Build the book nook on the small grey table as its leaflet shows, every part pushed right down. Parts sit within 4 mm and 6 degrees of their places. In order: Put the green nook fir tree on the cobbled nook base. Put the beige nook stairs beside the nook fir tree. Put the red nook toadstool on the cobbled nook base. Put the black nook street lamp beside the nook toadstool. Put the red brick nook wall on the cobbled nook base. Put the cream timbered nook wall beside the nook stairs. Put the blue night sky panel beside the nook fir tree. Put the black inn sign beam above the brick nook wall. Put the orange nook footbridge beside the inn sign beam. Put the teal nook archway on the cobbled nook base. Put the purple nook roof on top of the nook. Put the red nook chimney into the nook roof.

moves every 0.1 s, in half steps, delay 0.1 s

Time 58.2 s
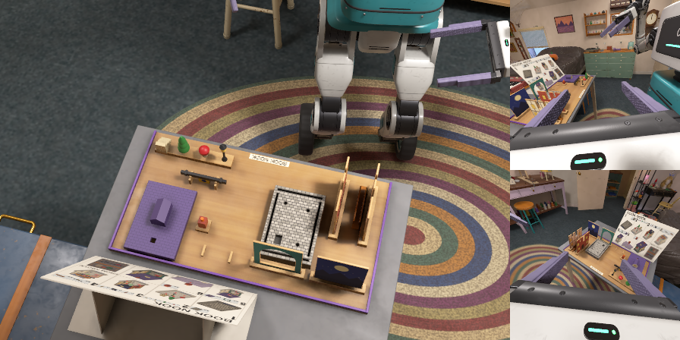C561 R501787517521555419403501476128e457814596 L601814497402521502500493600128e700845547

hold
R491506495
R479514488500502500460
R462528477502506501460
R445542466503510500460
R435554457504512501460
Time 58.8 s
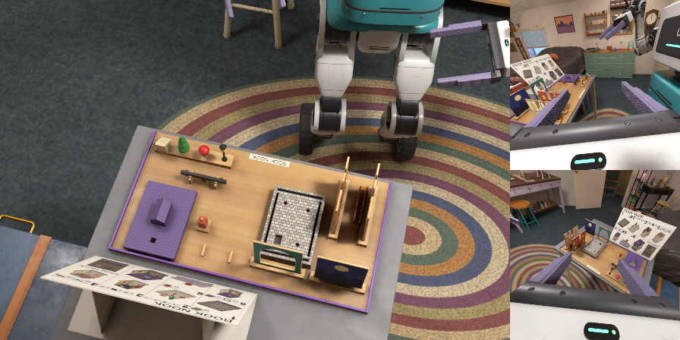C561 R494793512518556419402501479091e459819599 L601814497402521501500493600128e700845547

R428562452504516501462
R428572452504518501500
R434580454504520501500e520522529
R442586458506524502500e517516530
R446592461506526502500e515512525
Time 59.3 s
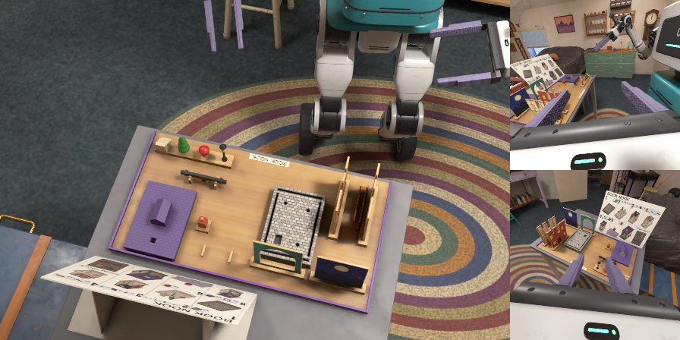C561 R476813499504561421400501496053e464825605 L601814497402521501500493600128e700845547

R445588460506524502500
R437584457504524501500
R431578454504522501500
R431578454506522499500
R433576456506520499500
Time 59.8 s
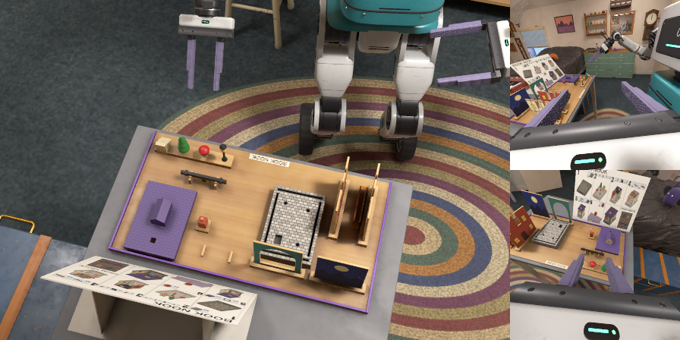C561 R459836488488565425401501516053e464825606 L601814497402521501500493600128e700845547

R436576455504516501500
R445572460502512501500e487484481
R458566469500510500500
R474554478
R487538487
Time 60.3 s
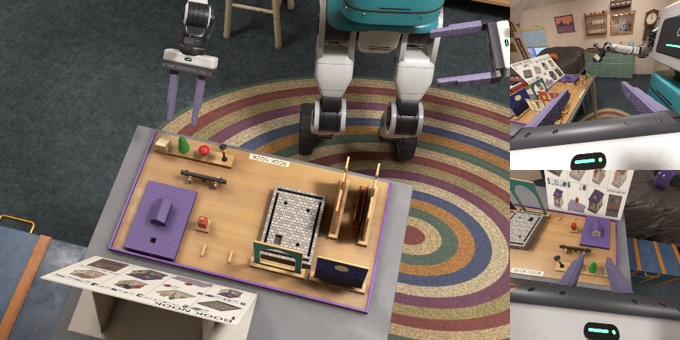C561 R446855479481567428403500526053e461822601 L601814497402521501500493600128e700845547

R497522495
R500508497
hold
hold
hold
R501516496
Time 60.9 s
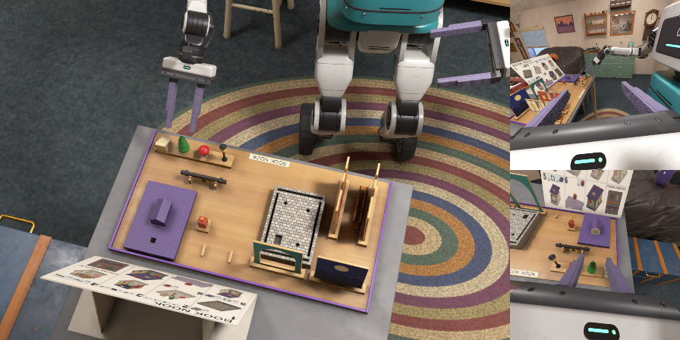C561 R446858478480567428404500526053e462823601 L601814497402521501500493600128e700845547

R501536493
R499554489
R499566486
R499564486e501510486
R498556490
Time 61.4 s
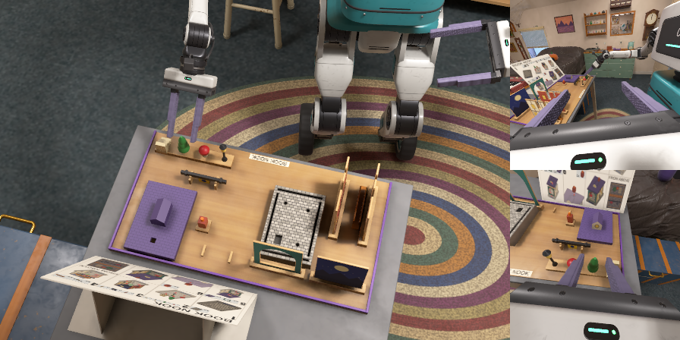C561 R445870475480567428404500526053e462826598 L601814497402521501500493600128e700845547

R498542493
R499528494
R500512497
hold
hold
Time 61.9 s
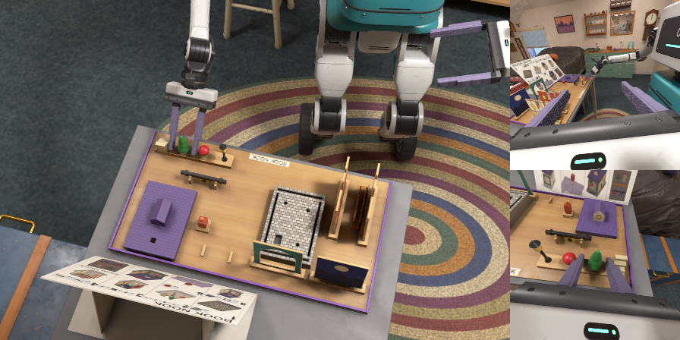C561 R445878473480567428404500526053e463828597 L601814497402521501500493600128e700845547

R500500500502500501460
R500500500502500501460
R500500500500500500460
hold
hold
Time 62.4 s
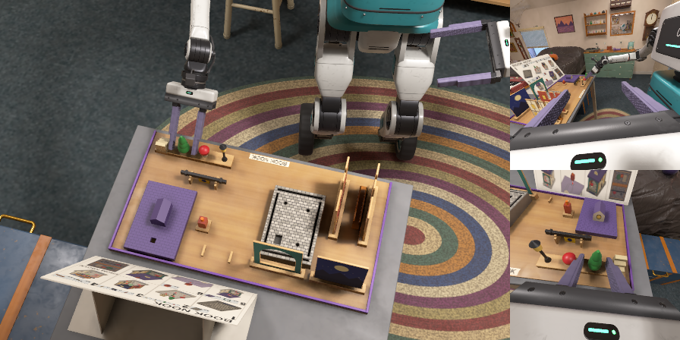C561 R445878473480567428404500526039e463828596 L601814497402521501500493600128e700845547

R500500500500500500462
hold
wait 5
R500486500
R501470498
R510452490
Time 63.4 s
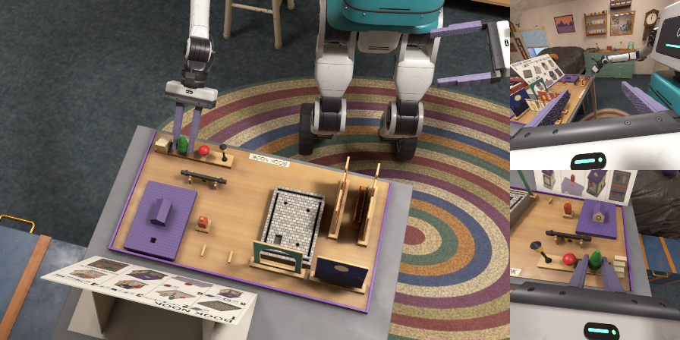C561 R445875473480567428404500526031e462827597 L601814497402521502500493600128e700845547

R522438479500498500500
R540432460500496500500
R557436446501494498500
R567450434500492500500
R574468429498492499500
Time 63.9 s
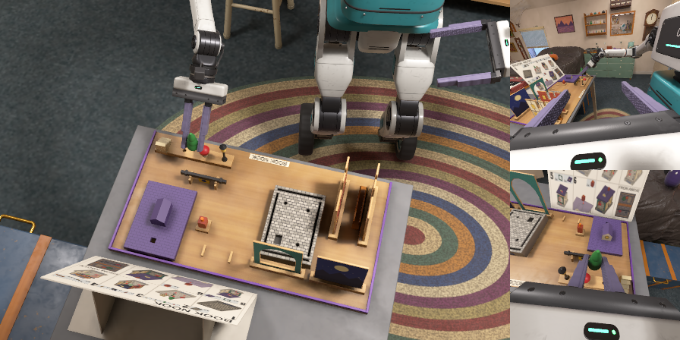C561 R457859462483567428403499523031e458821584 L601814497402521501500493600128e700845547

R578482427498490499500
R580490424498490499500
R582494422498490499500
R583496423500490500500
R582498425499490502500
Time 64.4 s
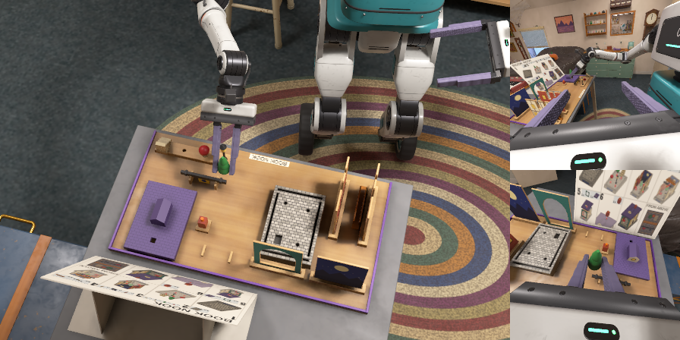C561 R479857441490568427401500514031e468832560 L601814497402521501500493600128e700845547

R580498424497490500500
R580500424498490499500
R579500425500490500500
R581504427500490500500
R579510425498492499500
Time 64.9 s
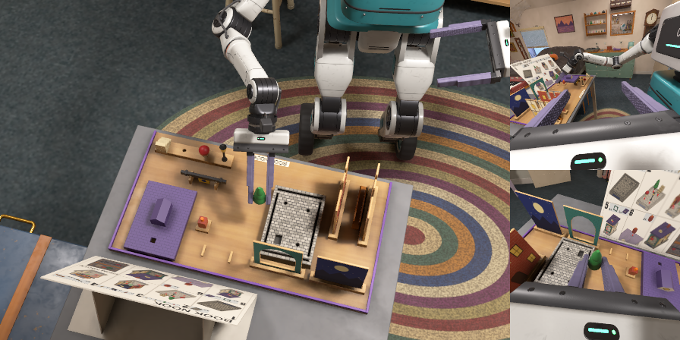C561 R501857420496568426400500505031e483835538 L601814497402521501500493600128e700845547

R577518428498494499500
R571526432497494500500
R560536443497494500500
R544542459
R523540478
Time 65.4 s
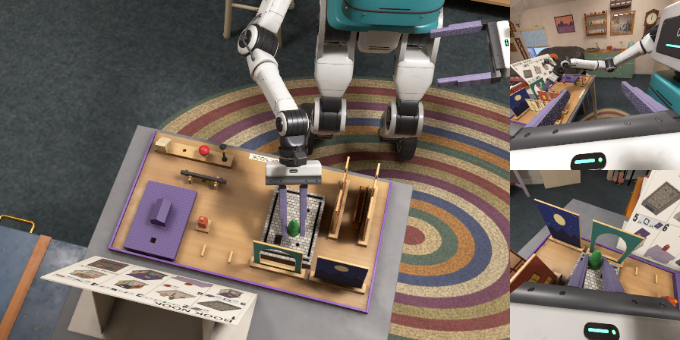C561 R518864403500567426400500499031e499833525 L601814497402521501500493600128e700845547

R506534492
R499520502
R497508503
hold
hold
hold
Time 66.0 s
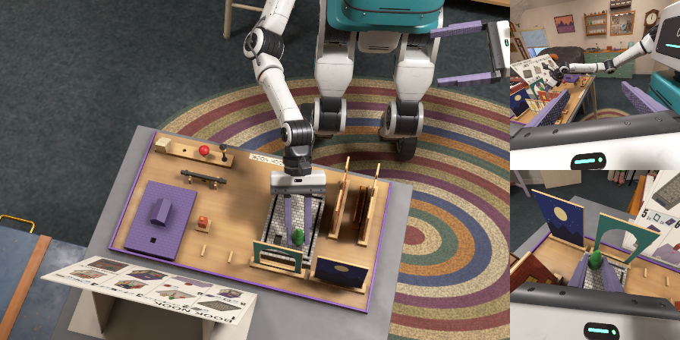C561 R519869402500567425400500499031e500835525 L601814497402521501500493600128e700845547

R500502500
R500504500
R502508501
R500510500
R500512500
R500512500
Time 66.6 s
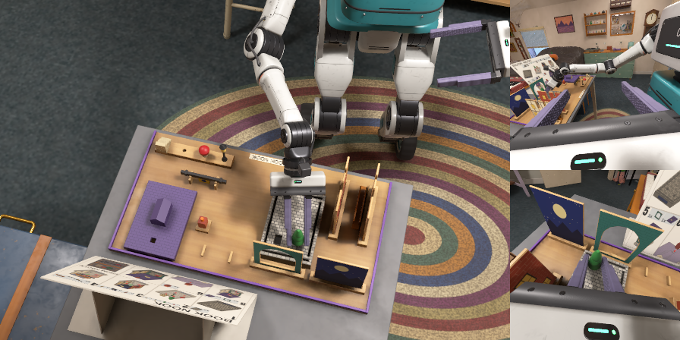C561 R519871402500567425400500499031e501835525 L601814497402521501500493600128e700845547

R500512500502500501500
R499512502
R499510502
R499512502
R499512502
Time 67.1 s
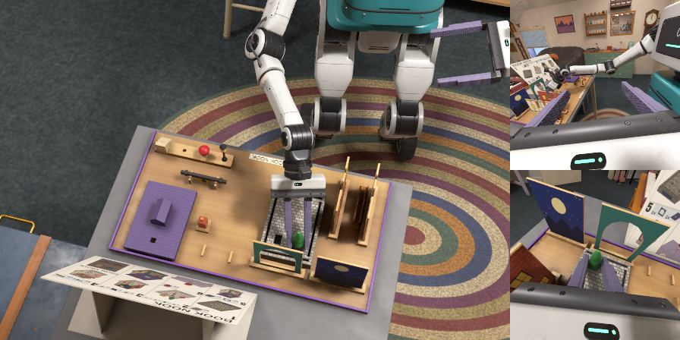C561 R519874402500567426400500499031e501836525 L601814497402521501500493600128e700845547

R499512502
R499516502
hold
hold
R499510502503500500514
R499504502
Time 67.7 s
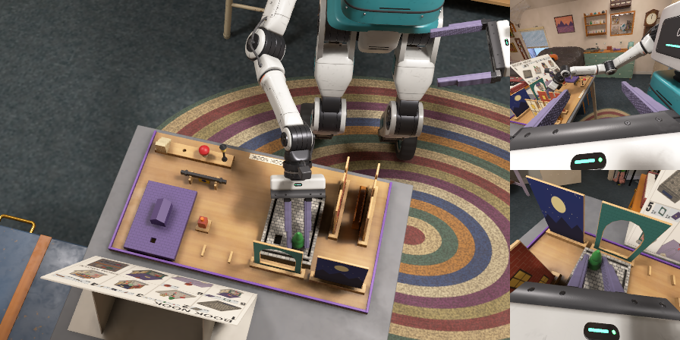C561 R519874402500566425400500499031e501836525 L601814497402521501500493600128e700845547

R499502502
hold
hold
hold
hold
R500482503
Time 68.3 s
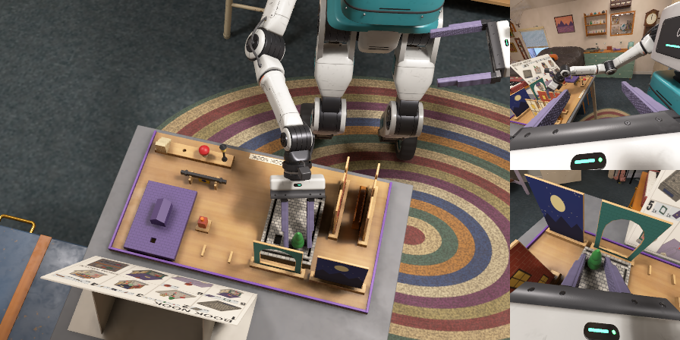C561 R519875403500567426400500499045e501836525 L601814497402521502500493600128e700845547

R499462507
R500440510
R499426517
R490416525
R475422537
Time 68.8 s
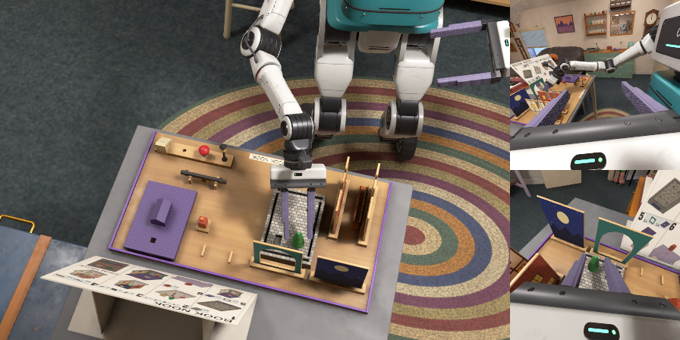C561 R519860406500567426400500499045e496833526 L601814497402521502500493600128e700845547

R451446553503504500500e455498530
R431476565503506500505
R420498569503506500500
R416508568503506500500
R415514570506508499500
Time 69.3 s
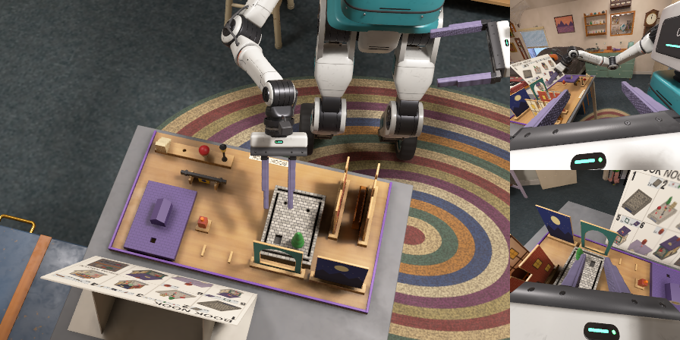C561 R503851422497568427400500503045e481833539 L601814497402521502500493600128e700845547

R415514570506508499500
R416514568504508498500
R416514568503508500500
R417514569504510501500
R417512569506510499500
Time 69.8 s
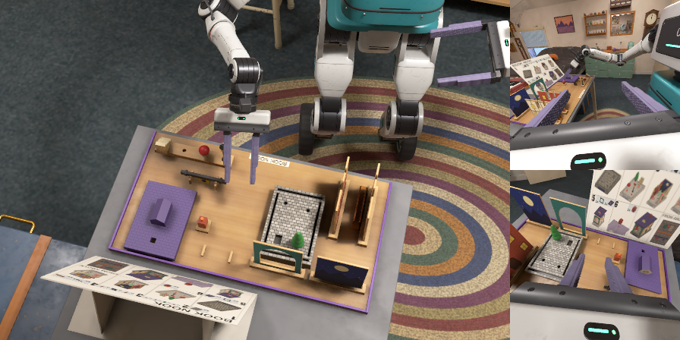C561 R480854441492570429401500511050e467830560 L601814497402521502500493600128e700845547

R416512568506510499500
R416514568503510500500e466464576
R417514569503508500500e471458577
R417512569506508499500e473450574
R417510567506508499500e481456570
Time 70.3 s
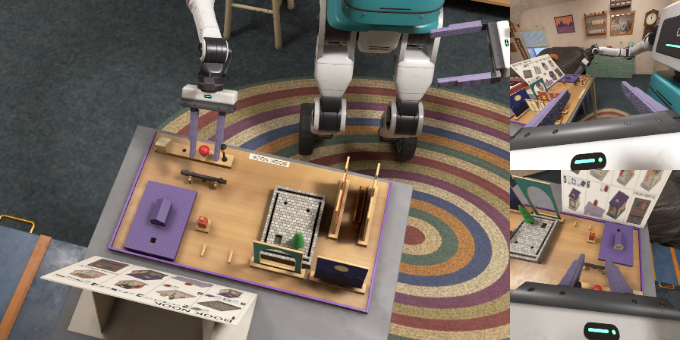C561 R457858460487572432402500519050e457819581 L601814497402521502500493600128e699845547

R420514566503508500500e497484564
R419516568503508500500e509512559
R421520565503506500500
R434526549503504500500
R452534530
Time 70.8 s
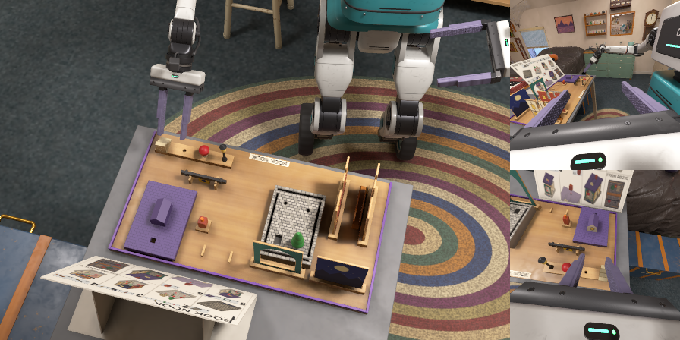C561 R436861477484574435403501525050e459821595 L601814497402521502500493600128e700845547

R474534510502502501500
R491530498502502501500
R497516495
hold
R500502500
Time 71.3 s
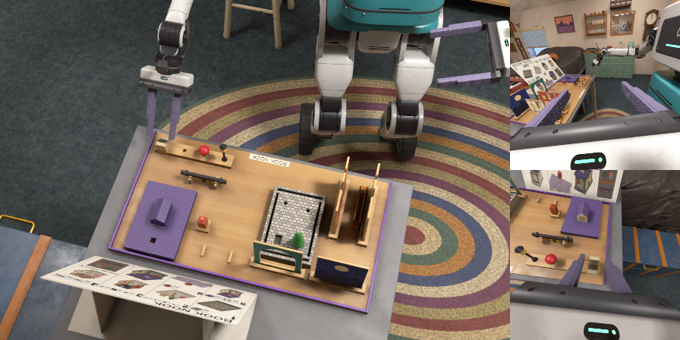C561 R431868479483574436403500526050e460822595 L601814497402521501500493600128e700845547

hold
hold
hold
R501514496
R501530493
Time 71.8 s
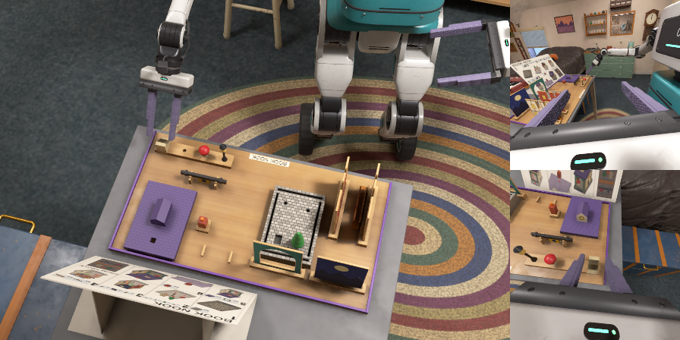C561 R431869479482575436404500526050e460822595 L601814497402521501500493600128e700845547

R499538489
R499540489
R498532490
R498522493
R500512497
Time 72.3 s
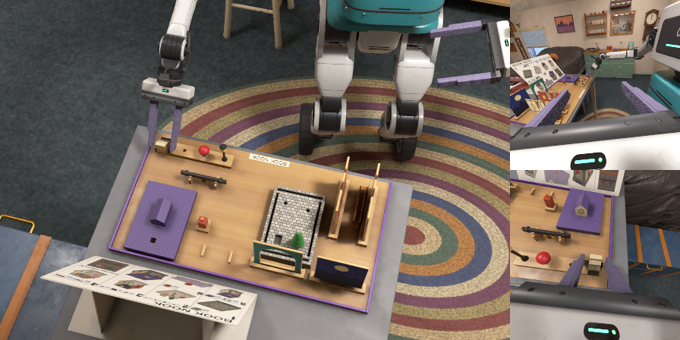C561 R431878476483575436403500526050e461825592 L601814497402521501500493600128e700845547

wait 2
R500500500500500500460
R500500500500500500460
R500500500500500500460
hold
R500500500500500500460
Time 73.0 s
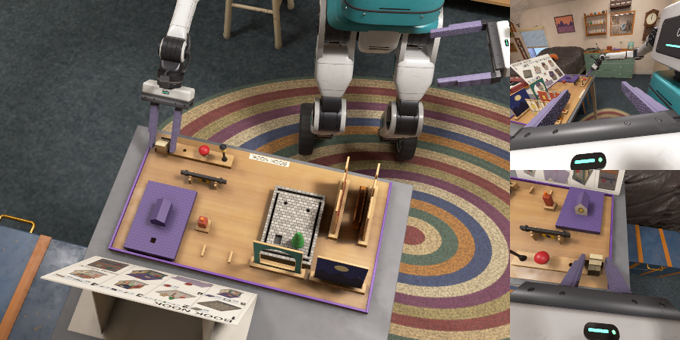C561 R431879476482574436404500526028e461825592 L601814497402521501500493600128e700845547

R500500500500500500473
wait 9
R500486500
R501472498
R510456490
R523448478
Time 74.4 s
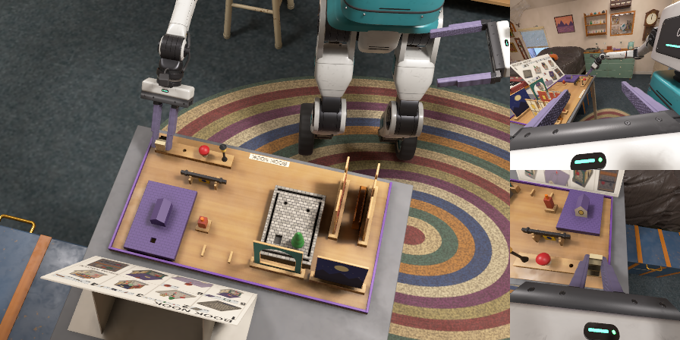C561 R431875476482575436404500526028e460823592 L601814497402521502500493600128e700845547

R545456457
R566472438
R574482429
R577486428
R579490428
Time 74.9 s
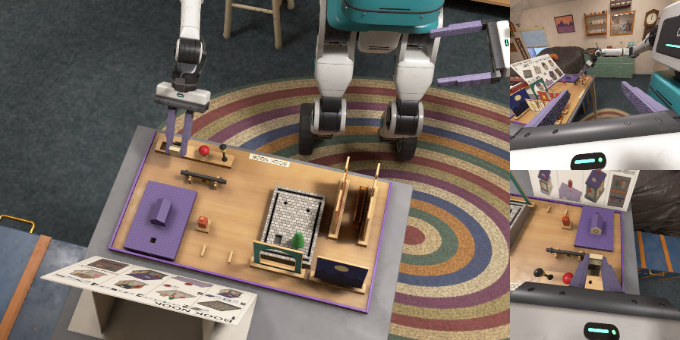C561 R446866461482575436404499527028e460824577 L601814497402521501500493600128e700845547

R579490425
R579492425
R579494425
R578496427
R578498427
